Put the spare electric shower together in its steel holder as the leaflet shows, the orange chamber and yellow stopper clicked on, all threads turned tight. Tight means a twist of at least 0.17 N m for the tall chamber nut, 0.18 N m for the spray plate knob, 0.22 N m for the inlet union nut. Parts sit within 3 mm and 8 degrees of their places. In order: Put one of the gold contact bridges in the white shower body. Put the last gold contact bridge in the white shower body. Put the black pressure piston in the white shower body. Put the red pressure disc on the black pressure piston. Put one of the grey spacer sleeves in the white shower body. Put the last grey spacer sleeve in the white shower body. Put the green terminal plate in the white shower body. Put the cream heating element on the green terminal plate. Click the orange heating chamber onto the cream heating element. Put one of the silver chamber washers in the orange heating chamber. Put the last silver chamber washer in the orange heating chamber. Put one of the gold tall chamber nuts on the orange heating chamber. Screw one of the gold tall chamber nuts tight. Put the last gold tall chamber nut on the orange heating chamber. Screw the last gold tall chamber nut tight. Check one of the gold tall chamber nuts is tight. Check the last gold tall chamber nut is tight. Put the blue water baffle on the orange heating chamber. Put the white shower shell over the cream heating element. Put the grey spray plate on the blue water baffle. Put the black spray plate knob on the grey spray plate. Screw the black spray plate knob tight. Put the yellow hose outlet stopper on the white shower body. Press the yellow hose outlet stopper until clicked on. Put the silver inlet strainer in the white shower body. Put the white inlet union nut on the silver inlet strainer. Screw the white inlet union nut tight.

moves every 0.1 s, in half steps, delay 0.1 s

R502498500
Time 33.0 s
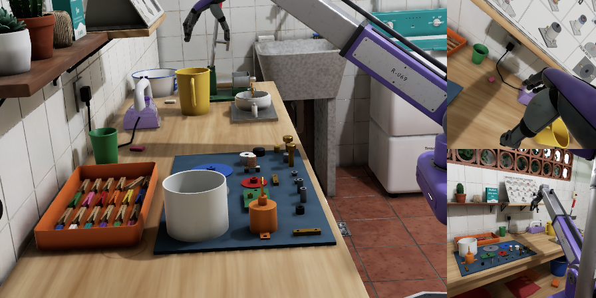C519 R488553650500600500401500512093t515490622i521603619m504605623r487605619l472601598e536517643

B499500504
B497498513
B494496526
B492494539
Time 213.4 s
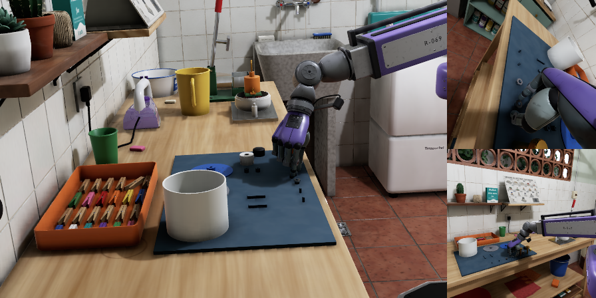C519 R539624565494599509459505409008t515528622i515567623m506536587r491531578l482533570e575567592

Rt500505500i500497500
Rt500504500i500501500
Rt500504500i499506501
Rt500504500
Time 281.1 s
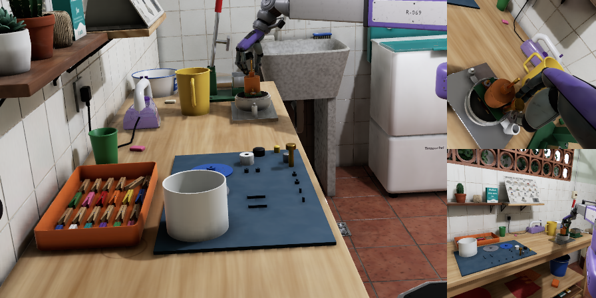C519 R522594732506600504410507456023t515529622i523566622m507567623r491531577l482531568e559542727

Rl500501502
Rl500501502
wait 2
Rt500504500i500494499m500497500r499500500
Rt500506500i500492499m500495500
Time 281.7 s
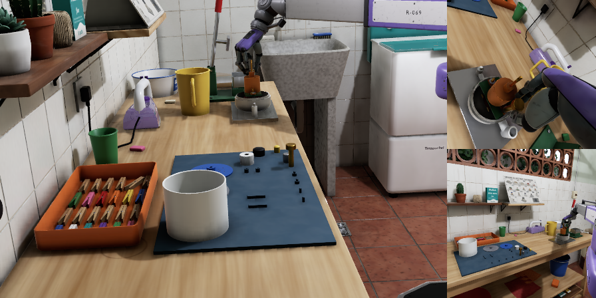C519 R522594732506600504414507450023t515529622i523566623m507567623r492532578l482532570e558542729

Rt500501500i500496499m500495500
Rt500503499i500499500m500499500
Rt501510496i499496499m500497498r500499499l501500500
Rt502517494i499493498m499494497r501499496l502500497
Rt502520492i498490497m499491496l502499496
Rt502519493i498490498r500499496
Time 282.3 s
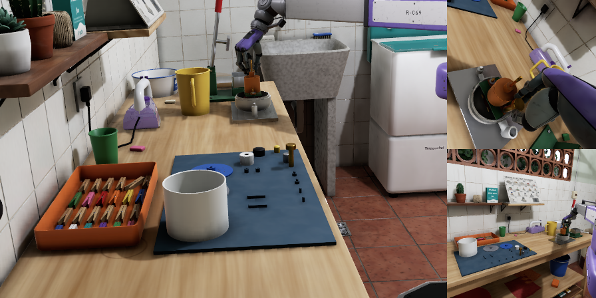C519 R522594732506600504414507450017t515531622i524563623m506563622r492531576l482532568e558542729

R500498498500512500500r500499496l501499496
R500498498500532500500r500499496l501499496
R500498498500562500500m500493497r500499496l501500496
R500498500502592500500r500499496l501500496
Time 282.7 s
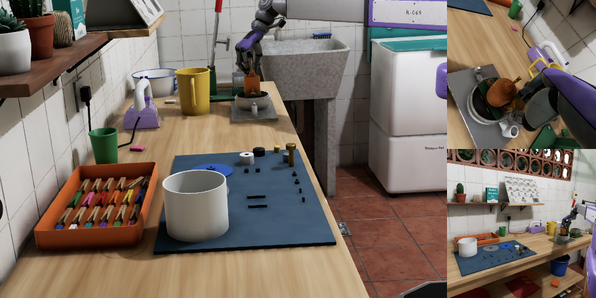C519 R522594732507600502408507462016t514531622i524562623m506562622r492530572l483530563e561542725

R502498500502610500500r500499496l501500497
R502498500502616500500t503519493r500499496l501500497
R502498500502618500500r500499496
R502498500502620500500
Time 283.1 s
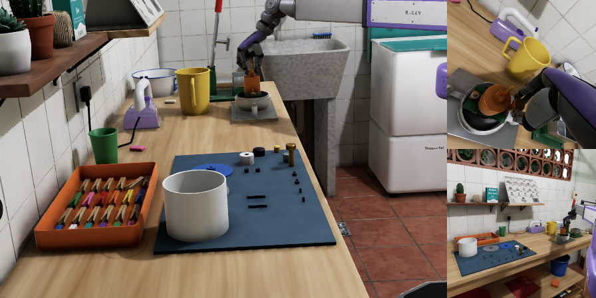C519 R522594732507600497406508534016t514531622i524562623m506563622r492529567l483530559e564542708

R504498500502606500500t502510497i499495499m500496499r500500499
R502498500502584500500t499500500i500499500m500501500r500500502l500500501
Rt500499500i500501500
R502498498502494498500m500501500
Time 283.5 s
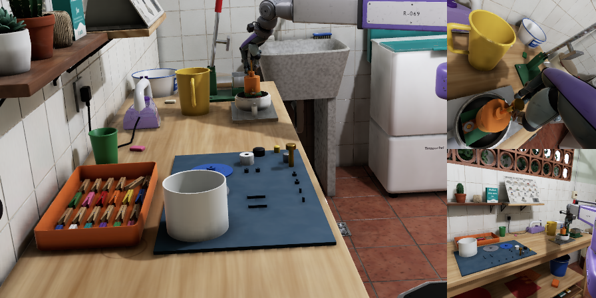C519 R522594732503600493446507584018t513530622i524563623m506564622r492528567l483530558e558542698

R502498498502446498500t501500500i500501500m500501500
R500498498500408498500t500499500i500501500
R500498498500390500500i500502500m500502500
R500498498500380502500i499501500
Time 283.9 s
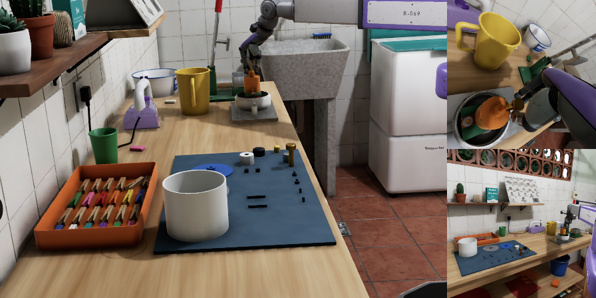C519 R522594732506600495424508565021t514529622i524565623m506565622r492528568l483530559e562542703

R500498496500380502500m500501500
R500498498498380502500m500499500r500501500l500500501
R500496498498394502500t501505500i500494499m500497500r499503510l499502512
R500496498498414502500t501506500i500493499m500496500
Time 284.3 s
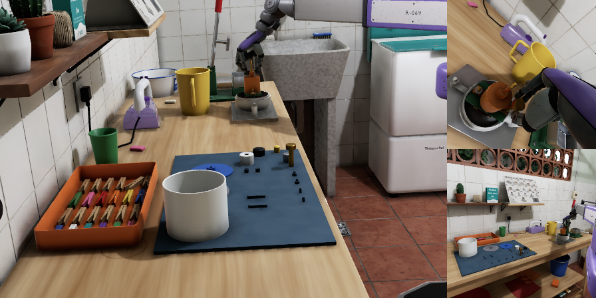C519 R522594732507600502402508481022t514528622i523566623m506566622r492529569l483530559e561542723

Rt501506500i500498500m500496501
R500498500498504500500t501505499i500499500m500499500
R500498500498554500500t500511496i499495499m500497498r500499497l500500499
R500500500500590500500t501518493i499491498m500493496r500499496l501499496
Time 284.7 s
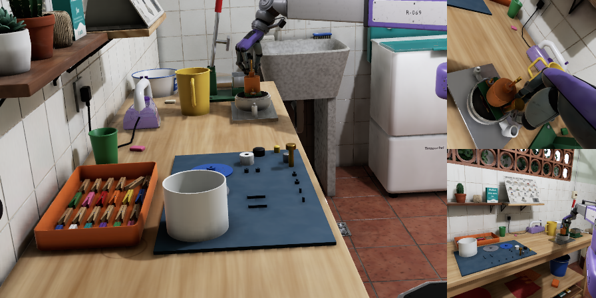C519 R522594732506600503410507458019t515530623i524564623m506564624r491531579l482532570e559542727

R502498498500610500500t502519492i498490497m500492496r500499496l502499496
R502498500502616500500t502520493i498489498m500491497r500499496l502500496
R502498500502618500500t502519493r500499496l501500496
R502498500502618500500r500499496l501499496
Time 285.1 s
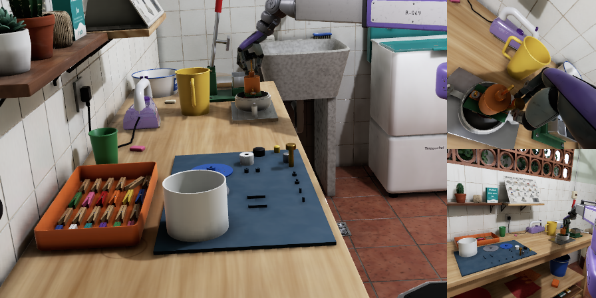C519 R522594732507600497406508534016t514532622i524563623m506563622r492530574l483531565e564542708

R502498500502606500500t501509497i499494499m500495498r500500499l500500499
R502498500504584500500t500501500i500501500m500500499r500501502l500500502
Rt500500499m500501500
R502498498502494498500t500500499i500502500m500501500
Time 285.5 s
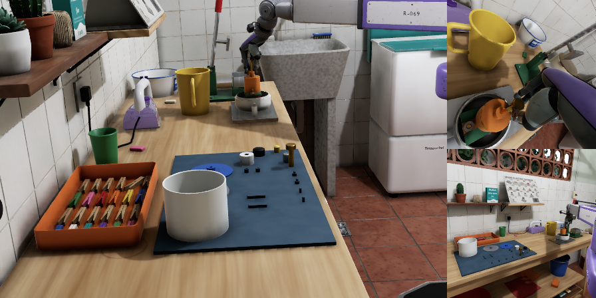C519 R522594732504600494442507581018t514531622i525563623m507564622r492530573l483531563e559542699

R500498498500446498500i500501500m500502500l500500501
R498498498498410500500t501500500i500502500
R500498498498390500500t500499500m500502500
R500498498500382502500i499501499
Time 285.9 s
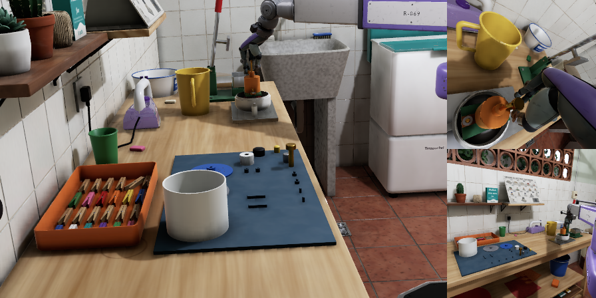C519 R522594732507600496418508557021t514530622i525566623m507566622r492530574l483531564e563542707

R500498498500380502500
R498496498498380502500t500499500r500500501l500501502
R498496498498392502500t501504500i500497500m500497500r500501504l499502506
R500496498498414502500t501505500i500499500m500496500
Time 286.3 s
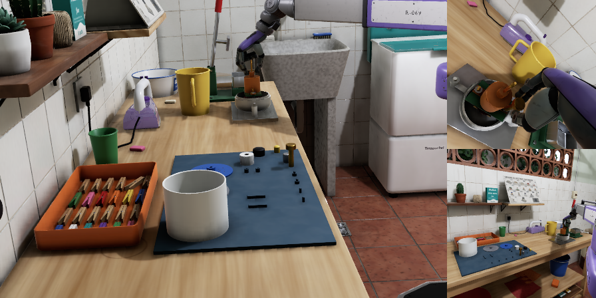C519 R522594732508600502402508481023t514529622i524567622m507567622r492530575l483531565e561542723

Rt501502500i500498500m500496500
R500498498498506500500m500501500
R500498498498554500500t500507498i499498500m500497499r500500498
R502498498498590500500t501515495i499495499m499494498r500499496l501499497
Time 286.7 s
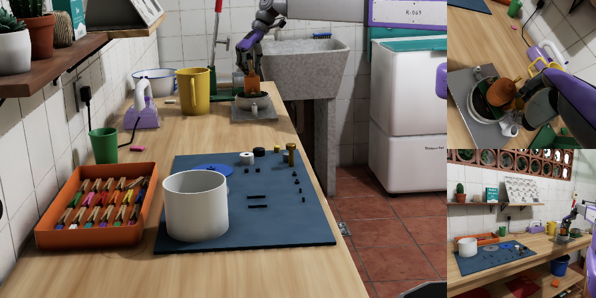C519 R522594732507600503408508462020t515530622i524565623m507565623r492531579l482532570e561542725

R502498498500610500500t502519493i499493498m499491497l501499496
R500498498502618500500i499492498r500499496l502499496
R500498498502618500500i498491498m500491497r500499496l502499496
R500498498502618500500r500499496l501499496
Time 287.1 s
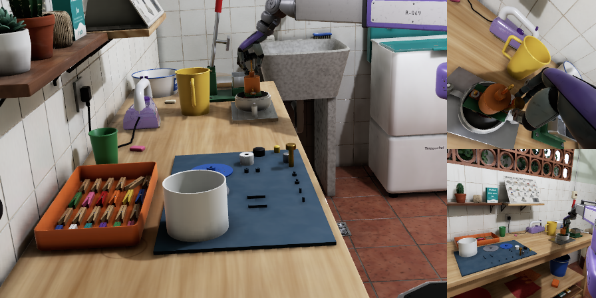C519 R522594732507600497406508534016t514533622i524565622m506563622r492530574l483531566e564542709

R500496500504608500500t502509497i499496499m500496498r500500499l500500499
R500496500504586500500t499500500i501500500m500501500r500501502l499500502
Rt499500500i500501500
R500498498502494500500t500500499i500501500m500502500l500501502
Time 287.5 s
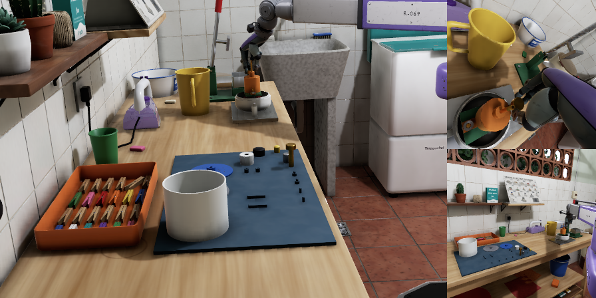C519 R522594732503600494446507584019t513531622i524565623m506564622r492531574l483531564e558542698

R498498498500446500500i500501500
R500498498500408500500
R500498500500388500500t501501500
R500498498500382500500
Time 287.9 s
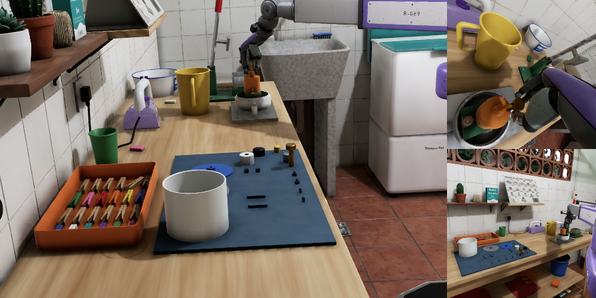C519 R522594732506600496418507556021t513530621i524566623m506565622r492531575l483532565e563542707

R498498498498382502500i500499500
R500498498498380502500i500498500
R500498498498394502500
R500496496498414502500t500502500i500498500
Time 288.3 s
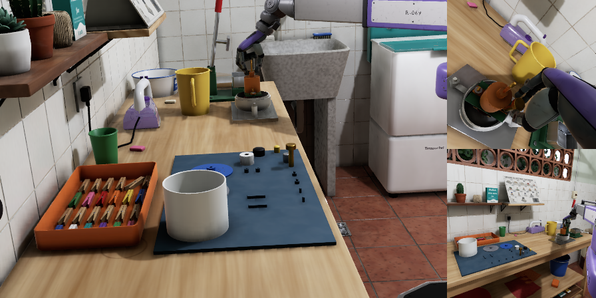C519 R522594732507600502402507481020t514530622i524566623m506565622r492531575l483532565e562542723

R500496496498444500500
R500498498498472500500
hold
Rt500503499
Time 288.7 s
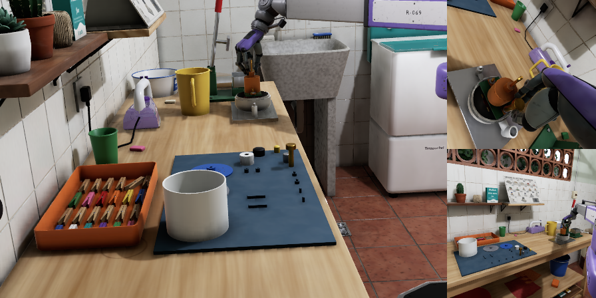C519 R522594732506600504414507450020t514530622i524564623m506565622r492531575l483532565e558542729

Ri499499499
Rt501501500i499500500r499500503l499501505
Ri499501500m500496500
Ri500502500
Ri500501500m500501500
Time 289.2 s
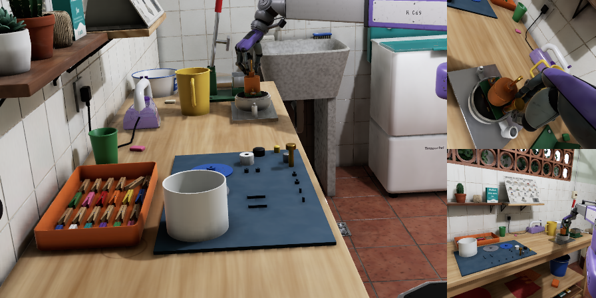C519 R522594732506600503414507450020t515530622i524565623m506565622r491531577l482532569e558542729

Rt501509498i500497500m500499499r500500499l501500500
Rt502515495i499493499m500495498r501499496l501499497
R500498498500504500500t502516494i499493498m500493497l502499496
R498498498500522500500t501512496i499495499m500495498r500499496l502499496
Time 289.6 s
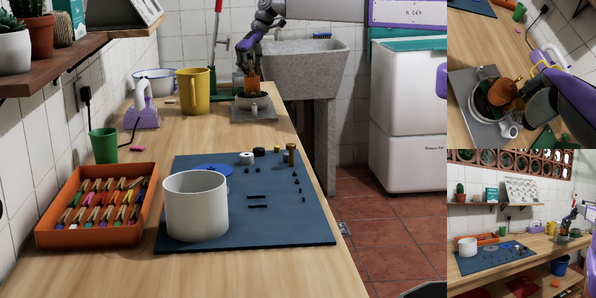C519 R522594732506600503414507450017t515532622i524565623m506564622r492531576l482532568e558542729

R498498498500546500500t501513496i499495499r500499496l501500496
R500498498502578500500t501515495i499494499m500495499r500499496l501499496
R500498498502602500500t502517494i499493498m500494498r500499496l501499496
R500498498502616500500t503518493r500499496l501500496
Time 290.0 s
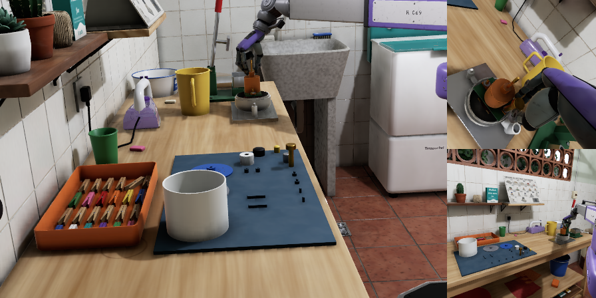C519 R522594732507600501401507485017t514532622i524564623m506563622r492529572l484531562e563542719

R500498500502618500500i499493498r500499496l500500497
R500498500502620500500r500499496l500500498
R500498500502616500500t502513495i499494499m500495498l500500499
R500498500502596500500t500504499i500498500m500498500r500500501l500500501
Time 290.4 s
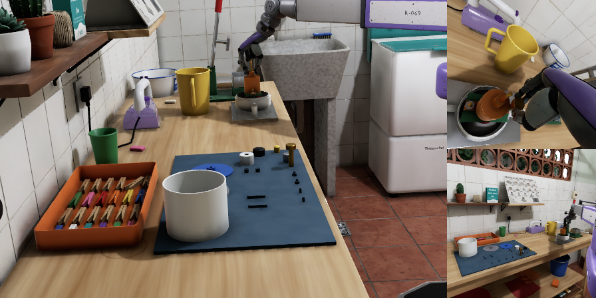C519 R522594732506600495420508560016t515532622i524564622m506563622r492528568l484530558e561542703

R500496500504568500500t500499500i499500500m500501500
R500498500502520500500i500501500
R500498498502472500500t501500500i500501500m500501500
R500498498500426498500i500501500m500501500
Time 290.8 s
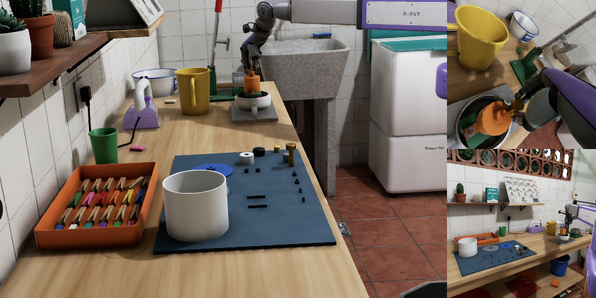C519 R522594732503600494444507583020t514529622i524565623m506564622r492528569l483530559e559542699

R500498498500398498500
R500498500500384500500
R502498500500382502500i500499500
R500498498498380502500t500501499
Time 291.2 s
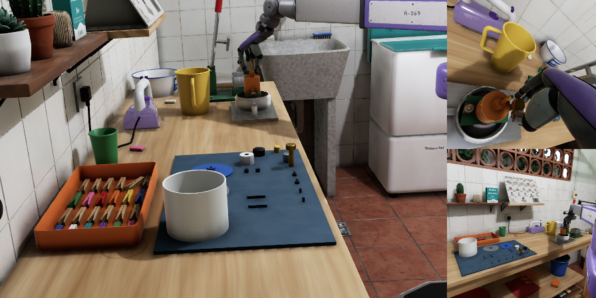C519 R522594732508600498405508530021t514529622i524566623m506566622r492528569l483530559e564542713

R500498496498386502500t501503499i500500501r499503509l499502511
R500496498498404502500t501501500i500497500m500496501
R500496498498432502500t501500500i500495499
R502498498498480500500i500493499m500495500
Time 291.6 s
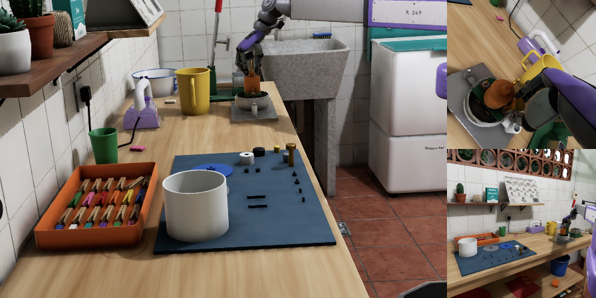C519 R522594732506600504408507461020t515529622i524565623m506564623r491531578l482532569e559542727

R502498498498530500500t500504499i500499500m500498499r500500499
R502498500498576500500t500512496i499497499m500496497r500499496l500500499
R502500500500602500500t501519494i498493498m500492496l501499496
R502500500500616500500t503519493i498491498m499491496r500499496
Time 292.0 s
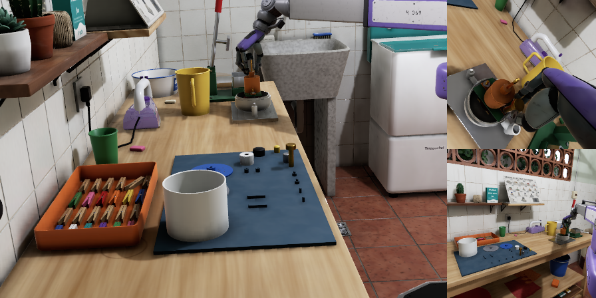C519 R522594732507600501401507484018t515530622i524563623m506563623r491531577l482532569e563542720

R502498500502620500500t503518494r500499496l502499496
R502498500502620500500t503517494r500499496l501500496
R502498500502616500500t502513496i499493499m500493498l501500498
R502498500502598500500t500504499i500498500m500498500r500500501l500500501
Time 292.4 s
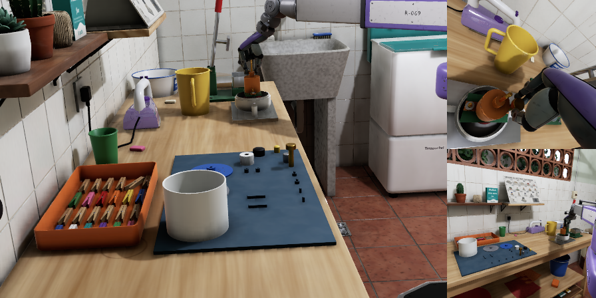C519 R522594732506600495420508560016t515531622i524563623m505562622r491530573l483531563e562542703

R502498500504568500500t499500500i500501500m500501500
R502498498502518498500t500500499r500501502l499500502
R500498498502470498500t500500499i500501500m500502500l500500502
R500498498500424498500t500499500i500501500
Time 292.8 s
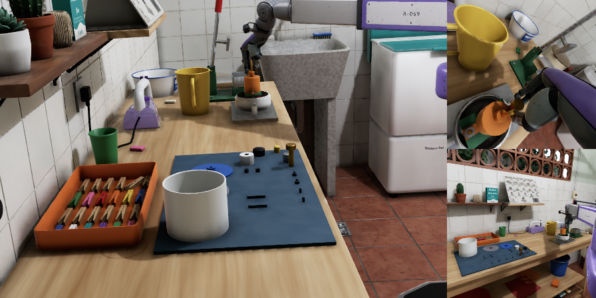C519 R522594732504600494444507583020t515529622i524565623m506564623r491530575l483531565e559542699

R500500498500398500500
R500498498500384502500
R500498498500382502500t500501500
R500496498498380502500i499500499
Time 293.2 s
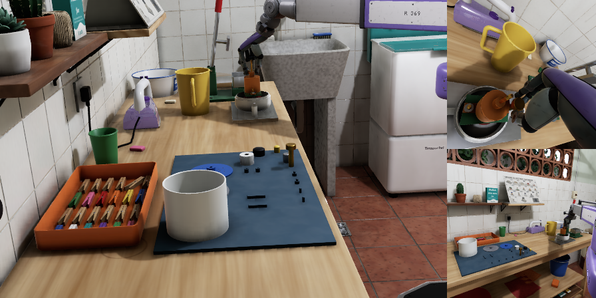C519 R522594732508600499405508530022t515528622i524566623m506565623r491531575l483531566e564542713

R500496498498384502500t500502500i500497500m501499500r500501503l499502505
R500496498498402502500t500505500i500498500
R500496498498432502500i500499500
R500498496498482500500t501506498i499496499m500497499r500500499l500500501
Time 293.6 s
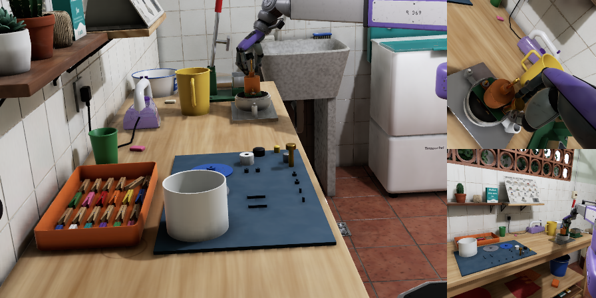C519 R522594732506600504408507460020t515530622i524565623m506565623r491532578l482532570e559542727

R500498498498530500500t501512495i499493498m499493497r500499496l501499497
R500498498500574500500t501515495i499491498m499492497l502499496
R502498500500602500500t502513496i499494499m500494498r500499496
R502498500500614500500t503514495i499493498m500494498r500499496l502500496
